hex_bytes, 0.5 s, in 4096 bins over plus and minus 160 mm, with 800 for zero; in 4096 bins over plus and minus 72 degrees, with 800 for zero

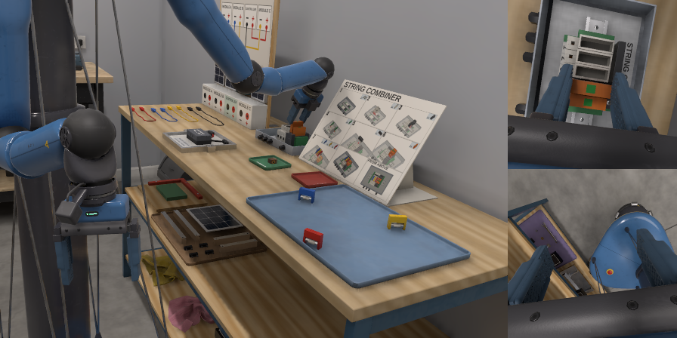R -210 419 674, 9 99 -8, -99 8 -11, 94. L 182 371 1694, -26 87 43, 86 0 51, 43. Base. Camera 472, 2 32 95, 100 -8 0

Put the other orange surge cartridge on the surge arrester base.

8008008008008008000007DA80883880B800806A4C800800800
